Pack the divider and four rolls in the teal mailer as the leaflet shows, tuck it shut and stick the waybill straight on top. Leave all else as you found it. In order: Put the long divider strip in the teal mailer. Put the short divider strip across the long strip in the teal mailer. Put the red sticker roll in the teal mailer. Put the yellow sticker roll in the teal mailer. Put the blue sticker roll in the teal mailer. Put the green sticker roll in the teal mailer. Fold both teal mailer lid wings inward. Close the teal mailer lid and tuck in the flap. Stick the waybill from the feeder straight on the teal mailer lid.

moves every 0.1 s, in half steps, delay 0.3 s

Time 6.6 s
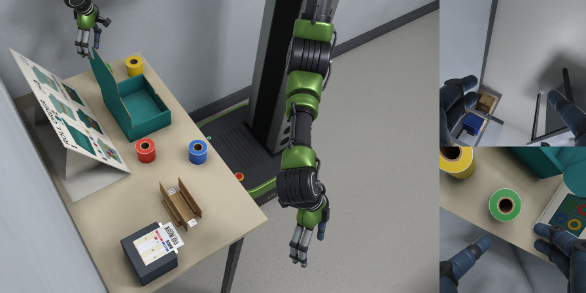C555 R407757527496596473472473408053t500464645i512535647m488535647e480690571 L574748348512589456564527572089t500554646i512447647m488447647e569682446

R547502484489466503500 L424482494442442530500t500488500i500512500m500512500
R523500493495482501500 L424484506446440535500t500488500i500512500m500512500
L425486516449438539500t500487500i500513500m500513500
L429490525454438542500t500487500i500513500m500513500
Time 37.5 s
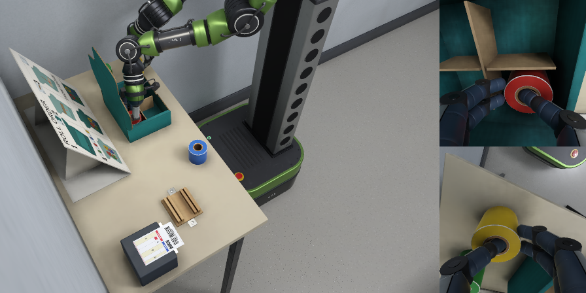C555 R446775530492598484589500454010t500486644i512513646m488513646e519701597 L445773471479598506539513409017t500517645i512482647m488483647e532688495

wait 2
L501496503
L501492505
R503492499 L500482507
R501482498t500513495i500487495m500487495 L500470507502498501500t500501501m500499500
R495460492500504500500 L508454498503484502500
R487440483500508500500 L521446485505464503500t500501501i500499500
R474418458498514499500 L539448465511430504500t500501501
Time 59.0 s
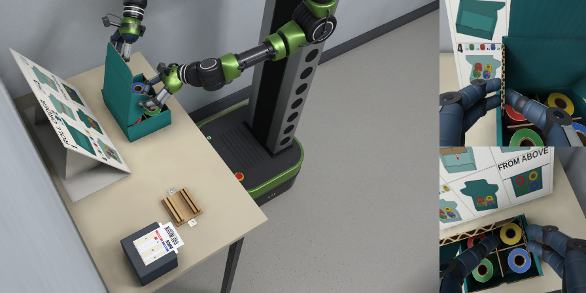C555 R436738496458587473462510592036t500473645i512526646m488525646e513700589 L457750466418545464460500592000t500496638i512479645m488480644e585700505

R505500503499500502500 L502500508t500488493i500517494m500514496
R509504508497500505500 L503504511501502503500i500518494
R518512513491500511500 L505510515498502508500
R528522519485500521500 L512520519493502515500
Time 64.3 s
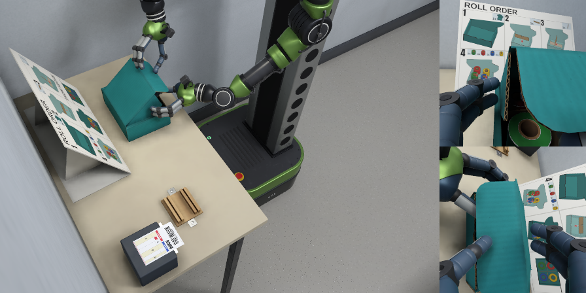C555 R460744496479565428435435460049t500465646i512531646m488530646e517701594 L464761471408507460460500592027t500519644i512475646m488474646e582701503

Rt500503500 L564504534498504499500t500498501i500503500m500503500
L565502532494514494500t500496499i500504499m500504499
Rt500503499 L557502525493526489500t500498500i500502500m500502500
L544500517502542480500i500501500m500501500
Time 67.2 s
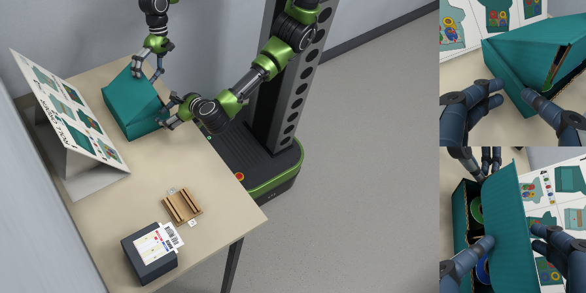C555 R456755494468554422440425472046t500468646i512531646m488531646e520701597 L473768464425563517515491599021t500520645i512481647m488481646e569700493

R500522493528486477500
R497518489538482472500m500496499
R498514492539480470500m500495499 L499506502
R502512497531484476500m500494499 L503496499
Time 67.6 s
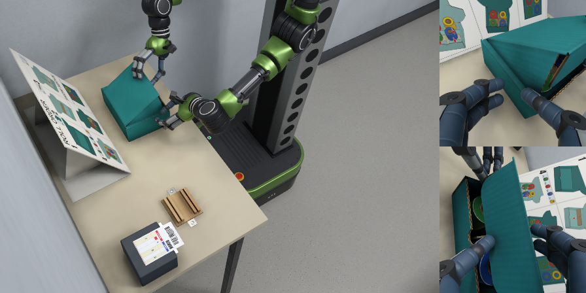C555 R457758495468553422440424473047t500468646i512531646m488533647e521700598 L473767464425563517515491599021t500519645i512481647m488481646e569700493

R509512505521490485500t500504499i500498500m500497500 L507486492
R518514513t500508498i500496499m500496499 L511480474493500500500
R525516520505498496500 L516480449484500500500
R529524522i500497499m500495499 L523490418475500499500
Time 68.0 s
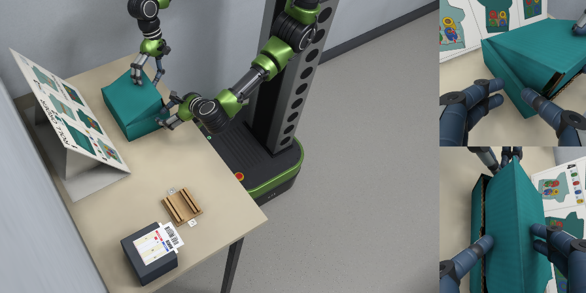C555 R457761494484571431434441454048t500466646i512531646m488533646e512700588 L473767464425564517515491599021t500520646i512481647m488481646e569700493

R530534520t500496501i500502501m500496500 L525500392464500497500
R523544516501498498500i500503501 L527506369457500498500
R516548512m500495500 L528508356451500496500
R511542509m500493500 L531506348446502496500
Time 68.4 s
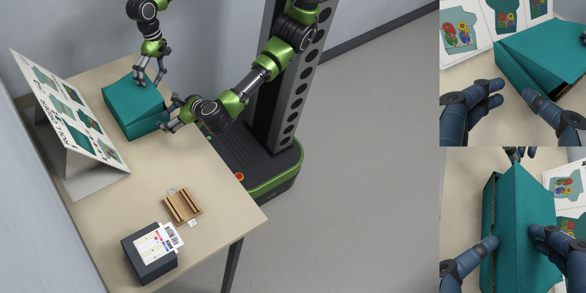C555 R460763496487574434433445451040t500474644i512528646m488534646e512700588 L475765457425565512515498599022t500520646i512481647m488481646e569700493

R509530505m500492500 L532504349443504494500
R505502503 L535500353441506493500
R502474501m500493499 L535496360441506493500
R498458499 L536494363441508493500
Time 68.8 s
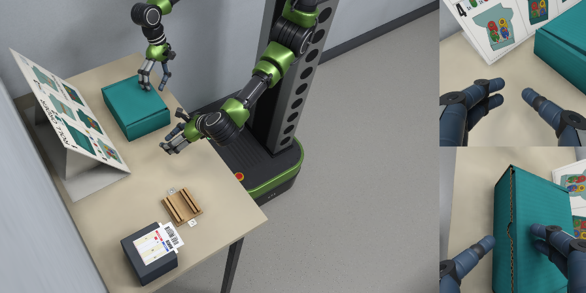C555 R463770498488575434433445450046t500469645i512530647m488534647e513700589 L479767435426567496515522596022t500520646i512481647m488481646e567699486

R497452498m500500499 L536492363440510492500
R498464499m500503500 L535494360438514491500
L538496355433518488500
L537502352429522486500
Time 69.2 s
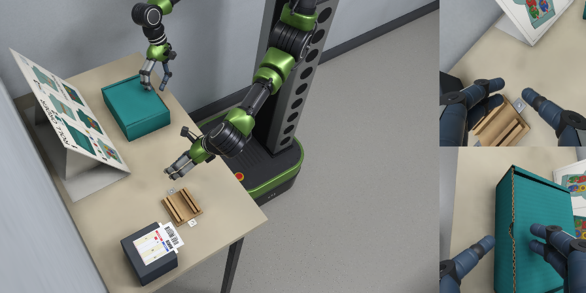C555 R463769498488575435433446450043t500469645i512530647m488527646e514700590 L485767411427565478520551584022t500520646i512481647m488481646e565697480

L539508358426524483500
Rm500501500 L533514382435524484500
L525516415450520486500
L515510451468514490500
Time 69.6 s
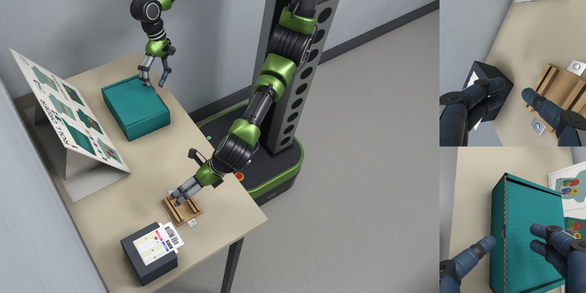C555 R463764498488575435433446450044t500469645i512530647m488529646e514700590 L490766390428559464528572563022t500520646i512481647m488481646e563694471

hold
L503500495492502498500
hold
hold
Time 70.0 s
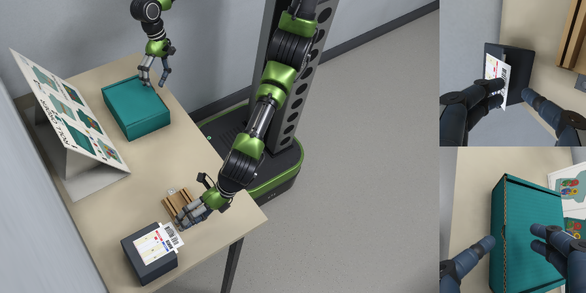C555 R463764497488575435433446450044t500469645i512530647m488530646e514700590 L495769370427551455541586530022t500520646i512481647m488481646e561691463

hold
hold
hold
L493496496
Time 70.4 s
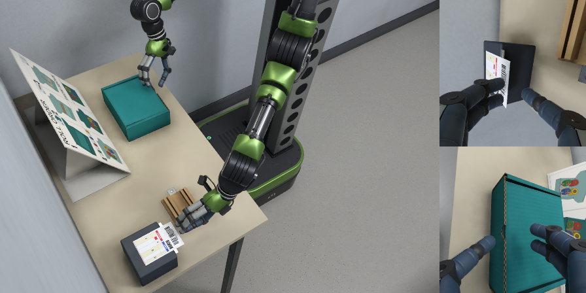C555 R463764498488575435433446450045t500469645i512530647m488530646e514700590 L495769369427550454543586527022t500520646i512481647m488481646e561691463

L485496491500498500500
L474498485
L470500484t500494499i500504500m500504500
L473502486i500505500
L481502489t500494500i500505500m500505500
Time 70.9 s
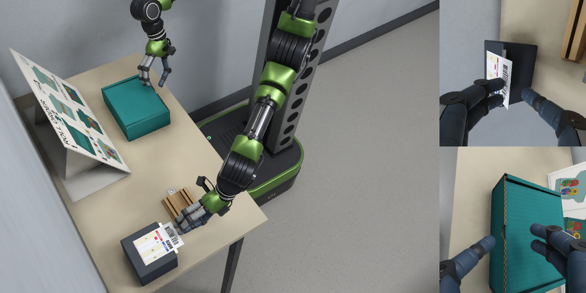C555 R463764498488575435433446450045t500469645i512530647m488530646e514700590 L494769368427550454542587527022t500520646i512481647m488481646e560690462

L490500494t500495500i500505500m500505500
Lt500495500i500505500m500505500
Lt500495500i500505500m500505500
Lt500495500i500505500m500505500
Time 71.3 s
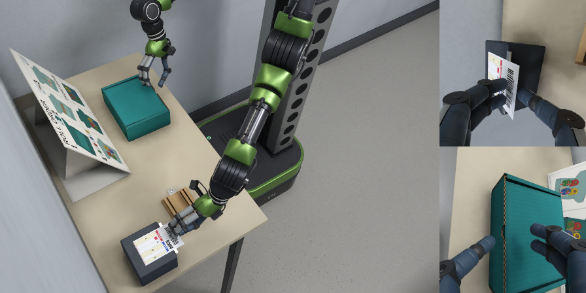C555 R463764497488575435433446450045t500469645i512530647m488530646e514700590 L490770366427550453542586527011t500514646i512486647m488486646e556686457

Lt500495500i500505500m500505500
Lt500499500i500501500m500501500
R499498502501502498500 L499498502t500495497i500505498m500504498
R498494503505508496500 L499494502t500490494i500508495m500507496
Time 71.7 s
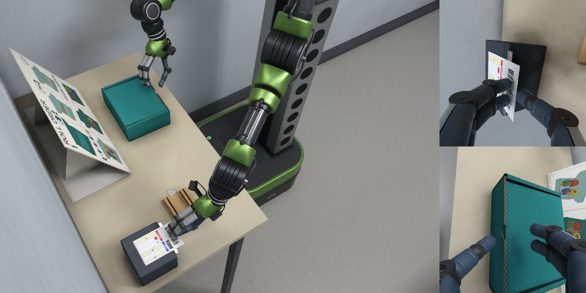C555 R463764498488575435433446450045t500469645i512530647m488530646e514700590 L489769365427550453542586527002t500509646i512490647m488490647e556686456

R496490502509520489500t500504500i500496500m500496500 L499486502t500487493i500510495m500510495
R486482501519542476500t500505500i500495500 L501474503m500509496
R475476499527564467500i500495500m500495500 L504462505i500510496
R460474497531582460500t500505500i500495500m500496500 L510444511t500491496m500509496
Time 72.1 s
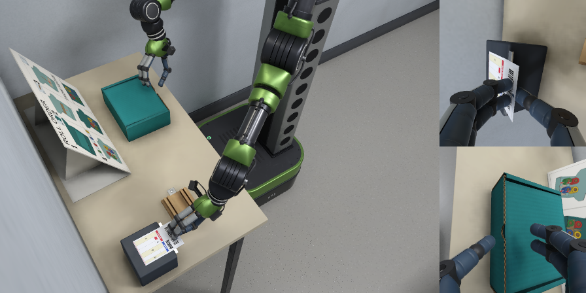C555 R463764498488576436431447450044t500469645i512530647m488530646e514700590 L489769365427550453542587527000t500508645i512491646m488491646e556686456

R448476497533594457500t500505500i500495500m500496500 L515426514m500509496
R433480495531606453500t500505500i500495500m500496500 L510416522499498502500
R422482493530614450500t500505500i500495500m500496500 L498416534498496503500
R416480492525618447500t500505500i500495500m500496500 L475428562496490507500
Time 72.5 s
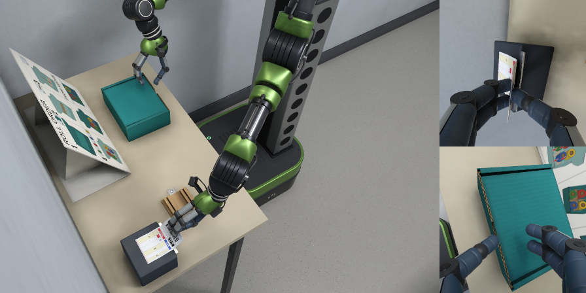C555 R458761497482586453410467473033t500475645i512524647m488525646e510700585 L490763366427550453542586527000t500505643i512493646m488492646e557688459

R416478492519618446500t500505500i500495500m500496500 L454440589495486509500
R418474493510616441500t500505500i500495500m500496500 L442458612494482510500
R424470494504610442500t500505500i500495500m500496500 L436470625495482509500
R439472496500588449500t500505500i500495500m500496500 L438482638495484509500
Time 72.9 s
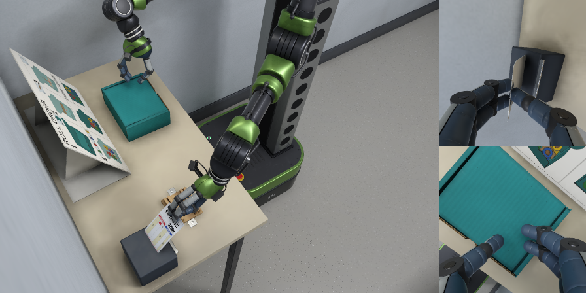C555 R446758496486597478405493530021t500481645i512518647m488520646e500697576 L489751371428549450540587528000t500505643i512493646m488492646e561693468

R457476498497564463500t500505500i500495500m500496500 L440490646496486507500
R475486499497538477500t500505500i500495500m500496500 L446498647495488504500
Rt500505500i500495500m500496500 L452502646495490504500
Rt500505500i500495500m500496500 L458504647495492504500
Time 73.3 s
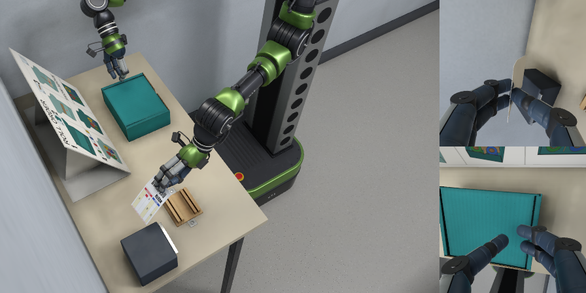C555 R435754495506599485438516577010t500487645i512513647m488516646e489693571 L478746391432545442534590529000t500505643i512493646m488492646e564698484

Rt500504500i500495500m500496500 L460506651495496504500
Rt500503500m500496500 L465506652492498505500t500493498i500510496m500510496
Rm500496500 L467506648492502505500
Rm500496500 L470506650494504506500
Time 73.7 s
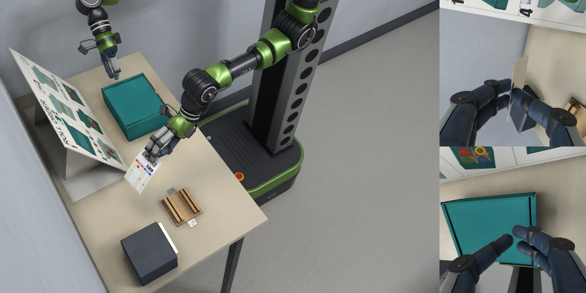C555 R432753495511598483449521583000t500493645i512507647m488511646e486692571 L470746414435542437530591529000t500505643i512493646m488492646e570700495

Rm500498500 L472506651494508506500
R502498501t500507497i500494497m500496498 L472506651494510506500
Rt500515492i500487494m500491495 L474506648496514507500
Rt500522487i500482491m500484492 L471504648496516507500
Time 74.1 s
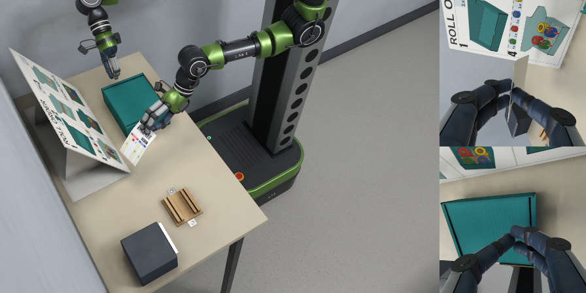C555 R432753495511598483449521583000t500494646i512505647m488507646e486692571 L465747435434538435529592526000t500505644i512493646m488492646e576701501

Rt500516491i500485493m500488495 L473506650498520508500
Rt500509496i500491496m500494498 L472506647499520506500
Rt500501499i500498499m500501500 L476506637500520504500
Rt500498501i500501500m500503501 L481504612500518504500
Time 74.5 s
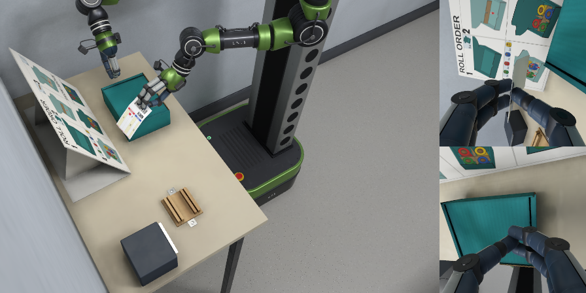C555 R432753495511598483449521583000t500499644i512503646m488504645e486692571 L460748459429534438527594521000t500505644i512493646m488492646e580701502

Rt500498500 L486504585501516503500
Ri500499499m500501500 L492502551
Rt500500499
hold
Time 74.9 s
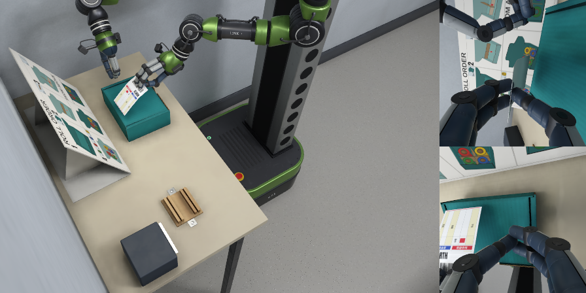C555 R432753495511598482449521583000t500497644i512504647m488506646e486692571 L455749483422531446526595517000t500505644i512493646m488492646e580701502

Rm500499500
hold
hold
Ri500499500
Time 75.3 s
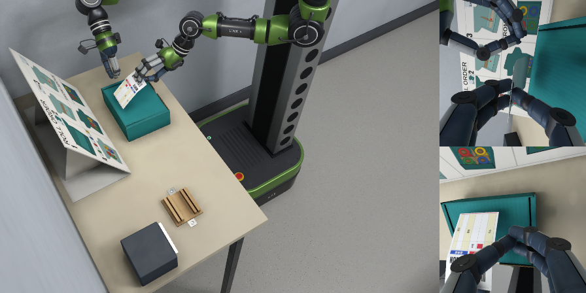C555 R432753495511598482449521583000t500496644i512504646m488506646e486692571 L454750488420531449526595517000t500505644i512493646m488492646e579701501

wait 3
R504498500 L502506501
L500516500
R508500491 L500528500
R511504481 L503538499
R520508467 L510544503
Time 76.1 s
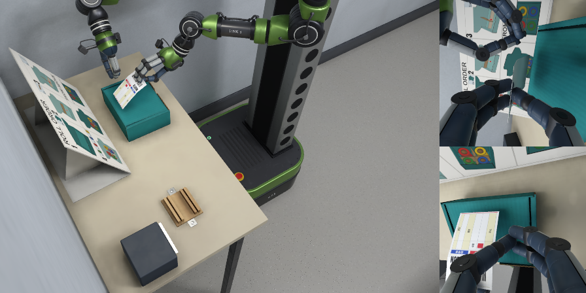C555 R432753495511598482449521583000t500496644i512504646m488506646e486692571 L454750488420531449526595517000t500505644i512493646m488492646e579701502

R526510457 L514544508
R529510452 L517544510
R530512450t500501500 L519542511
R528518454 L515532509
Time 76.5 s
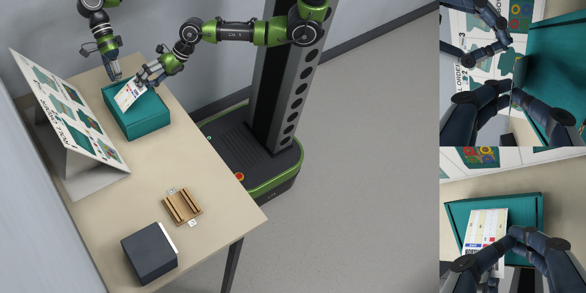C555 R434754491511598483449521583000t500496644i512504646m488506646e486692570 L455756488420531449526595517000t500505644i512493646m488492646e578701502

R526526457 L512522507
R522538464
R518546474 Lt500494497i500510495m500510495
R512548484
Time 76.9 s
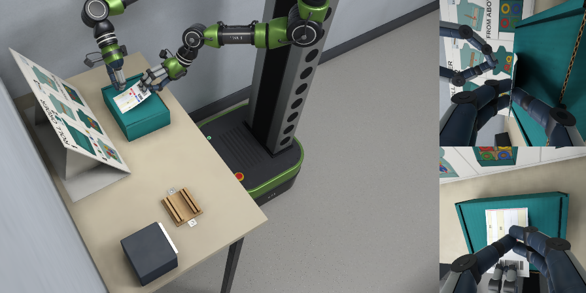C555 R438756484511598483449521583000t500496644i512504646m488506646e486691566 L457762489420531449526595517000t500505644i512493646m488492646e578701502

R508542491
R504538498
R503534502 L502498501t500495498i500507496m500508496
R502528501 L502496501t500498499i500502499m500503499
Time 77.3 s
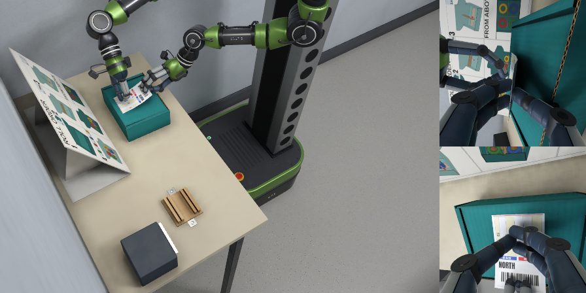C555 R441763479511598483449521583000t500496644i512504646m488506646e485689562 L458764490420531449526595517000t500505644i512493646m488493646e578701502

R505528503 L502494501t500501500i500499500m500499500
R505526503 L502492501t500502500i500498500m500497500
R505526503t500510495i500495498m500495498 Lt500502499i500496500m500496500
Rt500519489i500488494m500488495 Lt500503499i500495500m500495500
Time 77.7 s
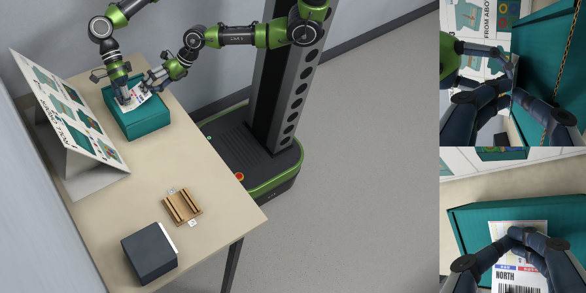C555 R441767479511598482449521583000t500495644i512502645m488504644e484687561 L458764490420531449526595517000t500506644i512493646m488493646e578701502

Rt500523486i500484492m500485493 Lt500505499i500495500m500496500
L500498500t500505500m500497501
Rt500521488 Lt500505501i500497501m500498501
Ri500485493
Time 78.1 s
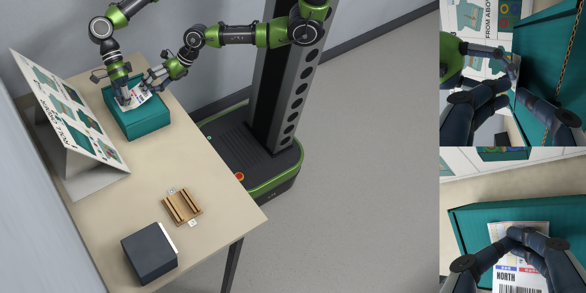C555 R441768478511598481448522583000t500497642i512500644m488502644e483687560 L458763490420531449526595517006t500512645i512489646m488489646e578701502

Lm500499500
hold
hold
L497500498
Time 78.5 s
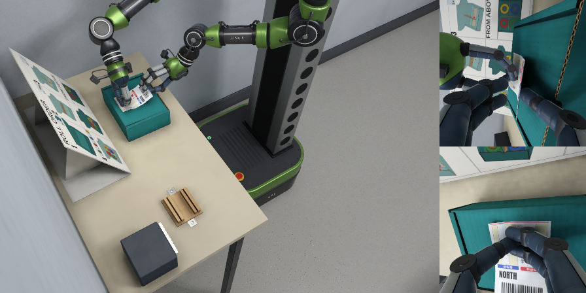C555 R441768478511598481448522583000t500498642i512499644m488501643e483687560 L458763490420531449526595517014t500517646i512486647m488486647e578701502

Lt500499500
L496502500
hold
Lt500499500
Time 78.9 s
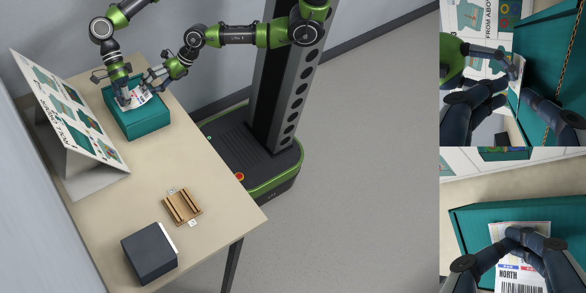C555 R441768478511598481448522583000t500498642i512499644m488501643e483687560 L458763490420531449526595517015t500517646i512486647m488486647e578701502

hold
Lt500499500
hold
hold
